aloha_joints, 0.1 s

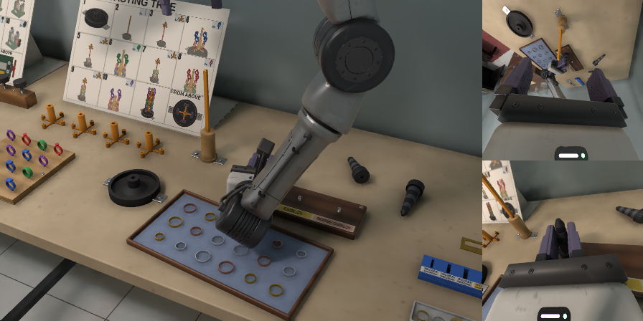R joints 2 21 -112 53 -81 -101 -31, 125 -191 80, 99 13 -3, 13 -99 -1, 19. L joints 23 20 -62 118 46 -102 117, 279 14 319, -20 -18 -96, 67 -74 0, 94. Torso joints 726. Base. Camera -669 -430 670, 77 27 -57, 34 -94 0
[0.402, 0.357, -1.088, 2.064, 0.806, -1.778, 2.043, 1.00, 0.027, 0.371, -1.961, 0.929, -1.413, -1.762, -0.534, 0.20, 0.726, 0.000, 0.000, 0.000]

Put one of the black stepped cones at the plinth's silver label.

[0.402, 0.356, -1.088, 2.064, 0.806, -1.778, 2.044, 1.00, 0.026, 0.371, -1.962, 0.930, -1.413, -1.763, -0.534, 0.33, 0.726, 0.000, 0.000, 0.000]
